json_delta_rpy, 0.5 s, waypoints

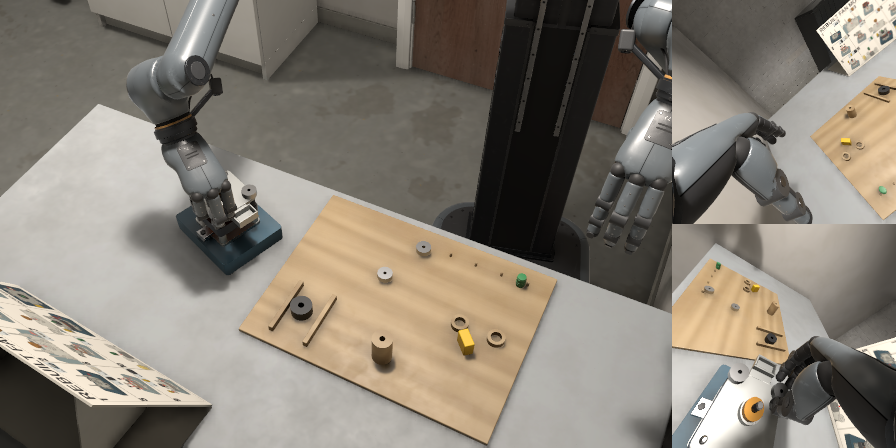R 472 -518 118, 0 0 -100, 73 69 0, 22, tips 17 25 124, 25 64 124, 6 63 125, -13 40 66. L 522 61 316, 0 0 -100, -93 36 0, 96, tips 17 13 122, 29 -106 123, 6 -107 125, -18 -107 121. Base. Camera 1204 -129 1038, -62 -16 -77, -22 98 -3

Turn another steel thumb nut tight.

{"right": {"position": {"x": -0.8, "y": 0.0, "z": -0.8}, "rotation": {"roll": -0.1, "pitch": 0.0, "yaw": 0.5}, "grip": 0.02, "thumb": {"thumb_x": 1.9, "thumb_y": 22.4, "thumb_z": -6.1}, "index": {"index_x": -1.2, "index_y": -9.2, "index_z": -2.9}, "middle": {"middle_x": 0.0, "middle_y": -9.7, "middle_z": -4.0}, "ring": {"ring_x": 0.0, "ring_y": 0.0, "ring_z": -3.0}}, "left": {"position": {"x": -0.5, "y": -0.1, "z": 0.2}}}
